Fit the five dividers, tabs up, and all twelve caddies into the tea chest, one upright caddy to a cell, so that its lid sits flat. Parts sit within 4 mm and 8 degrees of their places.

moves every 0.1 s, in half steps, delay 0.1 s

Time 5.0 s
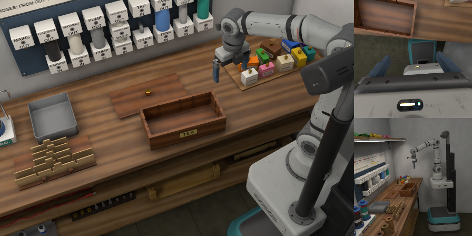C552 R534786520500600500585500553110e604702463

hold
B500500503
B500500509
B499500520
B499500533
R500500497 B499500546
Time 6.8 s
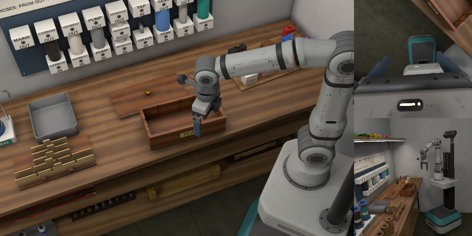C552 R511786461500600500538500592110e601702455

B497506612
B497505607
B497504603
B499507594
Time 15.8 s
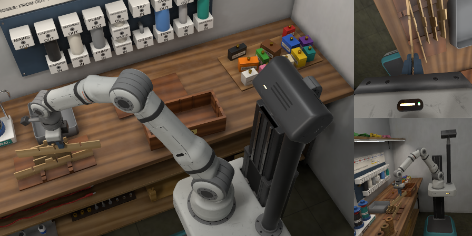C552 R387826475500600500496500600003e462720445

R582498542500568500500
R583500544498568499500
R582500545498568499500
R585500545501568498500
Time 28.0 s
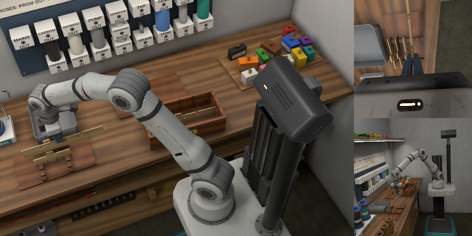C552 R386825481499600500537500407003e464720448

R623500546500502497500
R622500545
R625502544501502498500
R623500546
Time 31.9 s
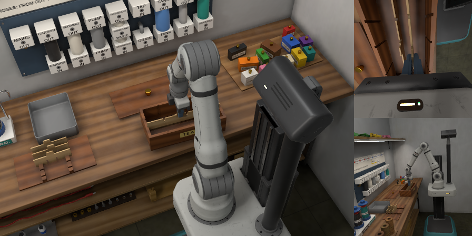C552 R489841518500600499531499405003e506709461

R500536500
R500538500
R500538500
R500534500
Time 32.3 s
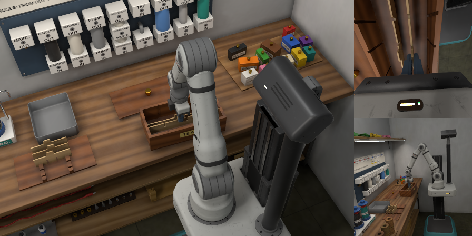C552 R489849517500600499531499405003e504712467

R500530500
R500524500
R500516500
hold
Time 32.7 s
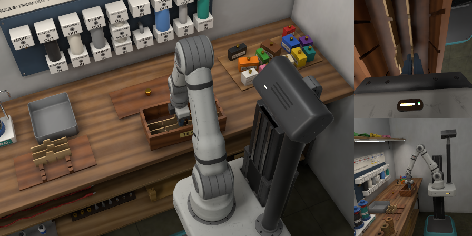C552 R489854517500600499531499405003e503715472

R500502500
hold
hold
R500500500
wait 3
R500500500500500500516
hold
hold
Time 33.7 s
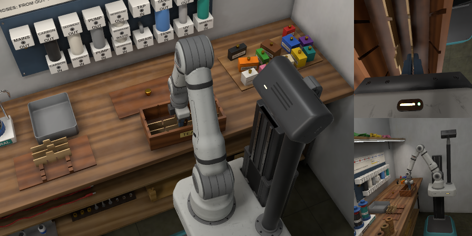C552 R489854517500600499531499405007e503715472

hold
hold
hold
R500490500
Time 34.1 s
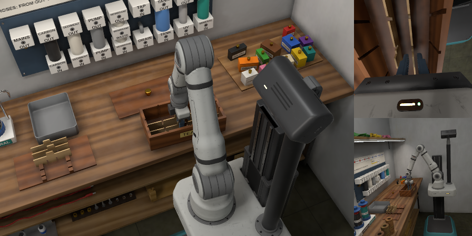C552 R489854517500600499531499405019e503715472

R500470500
R498446499
R494426498
R478422492
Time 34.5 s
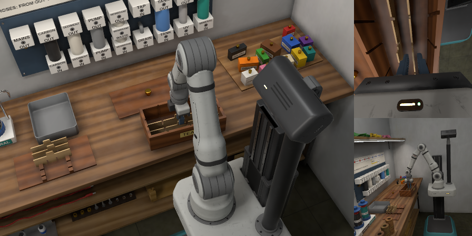C552 R489844517500600499531500405019e505710463

R442440482
R408464473500498500500
R388484466
R382496464500498500500
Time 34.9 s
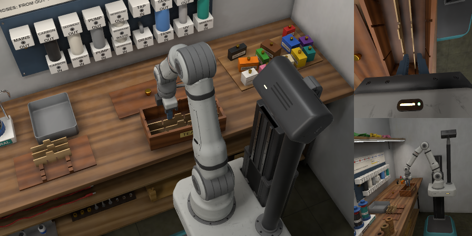C552 R472835513500600500532500405019e501708455

R377502463
R375502463499498502500
R375502463499496502500
R377502463
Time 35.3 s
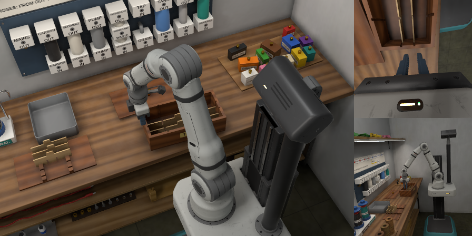C552 R446835505501600500534499406019e490710455

R375502463499498502500
R375502463
R375504463500498503500
R376504464
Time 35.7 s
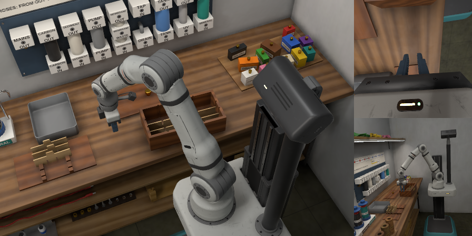C552 R420835497500600500535500406019e476715454

R376502464499498502500
R377502463499498502500
R376502461
R377502463502496501500
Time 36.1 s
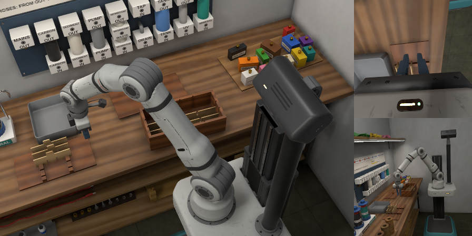C552 R398836491500600499536499407019e466721454

R378502465
R385504466
R396510468499498502500
R418518476
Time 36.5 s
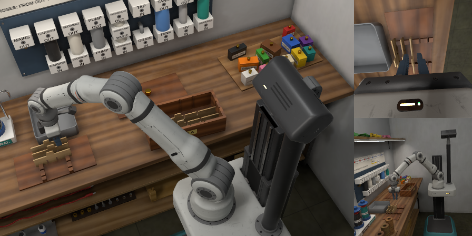C552 R370837483500600500538500408019e447734452

R453530487
R483536496
R496530499
R500518500
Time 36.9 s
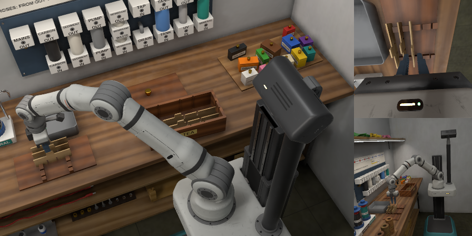C552 R364843481500600500538500408019e442741452

hold
R502502501
hold
R500500500
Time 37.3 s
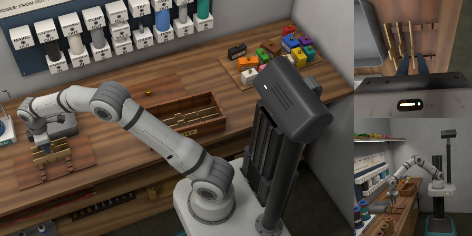C552 R364845481500600499538500408019e441741452

R500504500
R500520500
R500534500
R501536498
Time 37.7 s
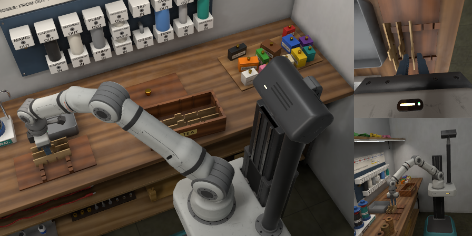C552 R364848481500600499538500408019e440743452

R500530500
R500528500
R500526500
hold
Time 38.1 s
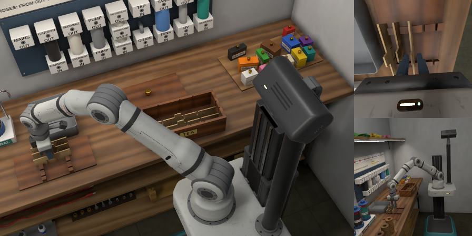C552 R364855481500600499538500408019e438746453

R500502500500500500481
hold
hold
hold
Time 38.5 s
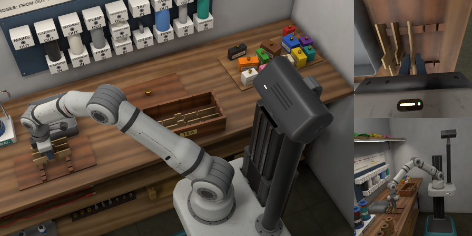C552 R364855481500600499538500408004e438746453

hold
hold
R500492500
R500472500
R500448500
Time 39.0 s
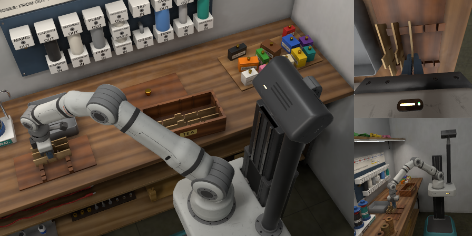C552 R364854481500600499538499408003e439745453

R500424500
R507410501500498500500
R519402505500494500500
R542410515500488500500
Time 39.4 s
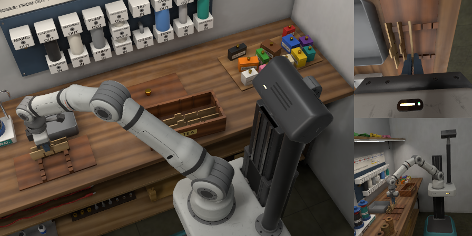C552 R365838481499600500539500408003e445736451

R575434526500478500500
R604460535498470499500
R620482541500464497500
R626496543501462498500
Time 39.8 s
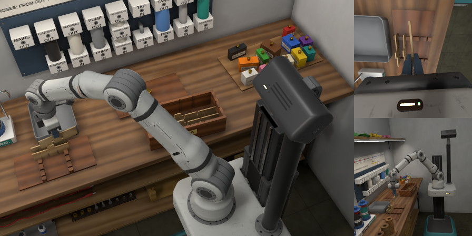C552 R382825487499600499555500416003e460723451

R629502543501462498500
R629500543500462500500
R627500544498462499500
R627500544500462497500
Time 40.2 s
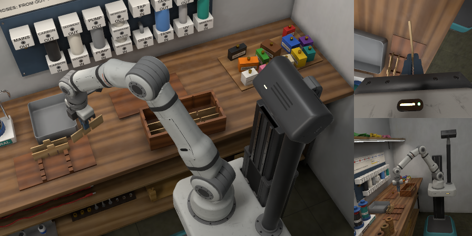C552 R408825495499600499576500435003e476714452

R627502544501462498500
R627500541501462498500
R629500543501462498500
R627500544501462498500
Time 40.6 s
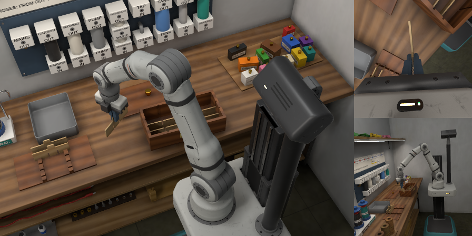C552 R435825504499600499591500458003e490709451

R627500544500462497500
R626500546500462497500
R626500546501462498500
R627500544501462498500
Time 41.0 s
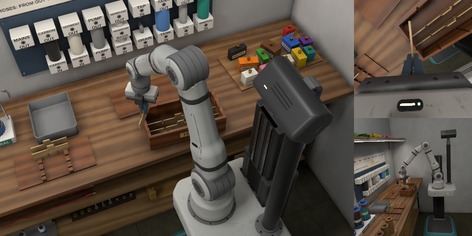C552 R462825513499600499599500484003e501707451

R627500544501460498500
R625500544500462497500
R625500544500462497500
R616504542500466497500
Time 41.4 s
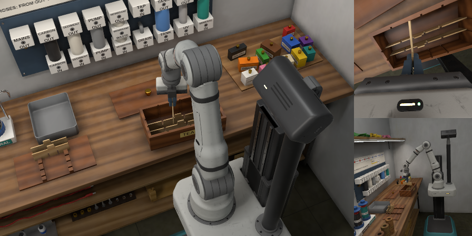C552 R489825521500600499599501512003e509706453

R600512537501470498500
R573520528501478498500
R537526515500488500500
R510526506
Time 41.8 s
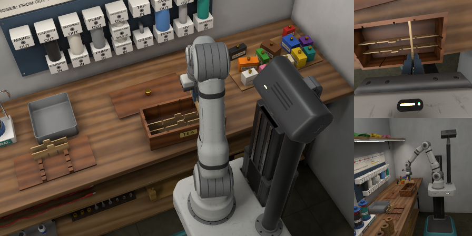C552 R507828528500600499595500531003e513708458

R500522503
R499514502
hold
hold
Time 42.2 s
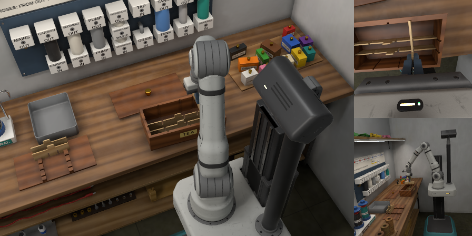C552 R508832528500600499595501532003e513709461

hold
R500500500
R500504500
R500508500
R500510500
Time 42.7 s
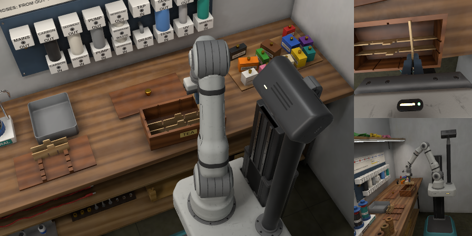C552 R508833528500600499595501531003e513709461

R500512500
R500512500
R500512500
hold
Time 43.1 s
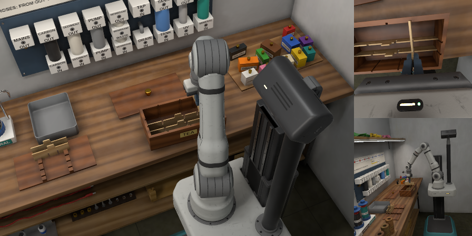C552 R508835528500600499595501531003e513710463

R500502500
hold
hold
R500508500
R500516500
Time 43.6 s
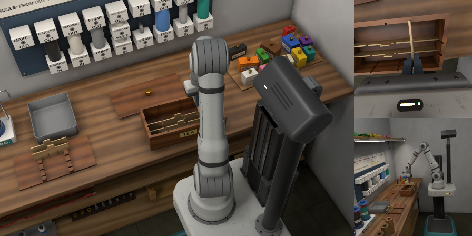C552 R508836528500600499595501531003e513710463

R500526500
R500532500
R500530500
R500526500
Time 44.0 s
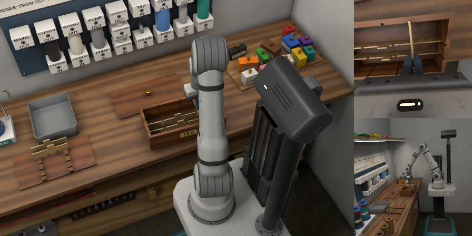C552 R508843528500600499595501531003e513712468

R498524499
R498524499
R500522500
R500524500
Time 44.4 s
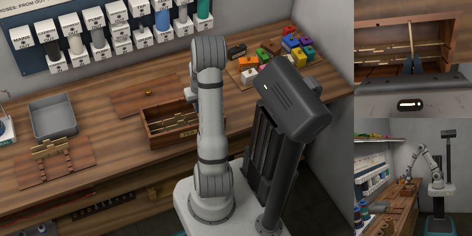C552 R508848528500600499595500531003e512714472

R500526500
R500528500
R500524500
R500516500
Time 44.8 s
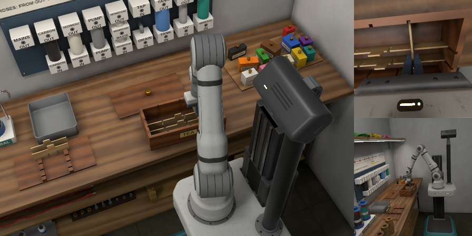C552 R508853528500600499595501531003e512716475

R500508500
hold
hold
R500500500500500500516
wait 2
